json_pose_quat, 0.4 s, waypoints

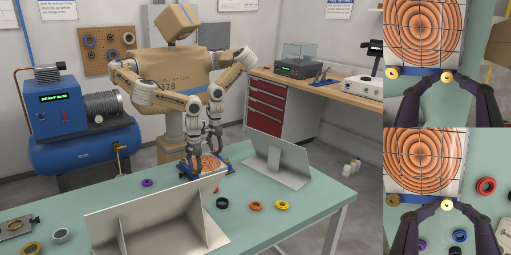R 419 -84 58, 0 1 -100, 100 6 0, 25, tips 0 -21 146, 0 20 147. L 303 91 58, 0 0 -100, -99 -15 0, 25, tips 0 21 146, 0 -21 147. Base. Camera 1322 -545 728, -81 41 -41, 45 89 -1
{"right": {"position": [0.419, -0.084, 0.058], "rotation": [0.001, -0.684, -0.730, -0.003], "gripper": 0.025, "thumb": [0.000, -0.021, 0.146], "index": [0.000, 0.020, 0.147]}, "left": {"position": [0.303, 0.091, 0.058], "rotation": [0.000, 0.758, -0.652, -0.002], "gripper": 0.025, "thumb": [0.000, 0.021, 0.146], "index": [0.000, -0.021, 0.147]}, "base": [0.000, 0.000, 0.000]}

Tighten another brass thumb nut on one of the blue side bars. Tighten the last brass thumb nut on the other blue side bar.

{"right": {"rotation": [0.000, -0.370, -0.929, -0.001], "gripper": 0.032, "thumb": [0.000, -0.025, 0.146], "index": [0.000, 0.024, 0.147]}, "left": {"position": [0.303, 0.092, 0.057], "rotation": [0.002, 0.944, -0.330, -0.002], "gripper": 0.034, "thumb": [0.000, 0.025, 0.146], "index": [0.000, -0.025, 0.147]}}
